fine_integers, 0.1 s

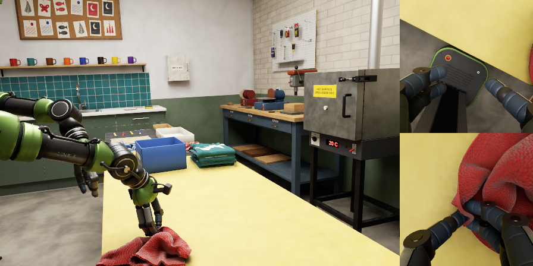R 455 -46 826, 19 -14 -97, -57 -82 0, 0, tips 0 -6 146, 12 8 148, -12 5 147. L 286 84 928, 11 0 -99, 37 -93 4, 46, tips 0 32 145, 12 -31 146, -12 -32 146. Base. Camera 360 -815 1227, 28 94 -17, 96 -29 -4
45458,-4607,82605,29104,-9012,3499,0,0,-601,14635,1151,790,14789,-1152,452,14655,28638,8371,92770,30587,5982,1698,4642,0,3207,14520,1152,-3113,14613,-1152,-3178,14621,0,0,0

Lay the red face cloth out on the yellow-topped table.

45972,-4357,84198,29465,-8713,3175,18,0,2283,12838,1152,-1611,13541,-1152,-1524,13561,28684,8336,92800,30586,5982,1699,4586,0,3209,14511,1152,-3148,14621,-1151,-3145,14615,-6,-2,-2
